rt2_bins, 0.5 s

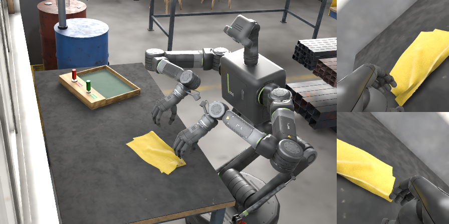R 476 -27 54, 6 0 -100, 100 -4 6, 40, tips 15 19 125, 21 75 126, 4 74 126, -13 75 122, -28 77 109. L 496 190 55, 6 -1 -100, -99 15 -6, 40, tips 15 -20 125, 21 -74 125, 4 -74 125, -13 -75 122, -28 -77 109. Base. Camera 1255 1313 1074, -43 -73 -53, -88 47 8

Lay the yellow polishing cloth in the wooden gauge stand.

0 165 127 109 129 131 161 101 128 123 128 128 134 128 128 133 128 128 133 128 128 133 128 135 125 109 127 129 161 180 128 123 127 128 131 128 128 129 128 128 129 128 128 130 128 128 128 128
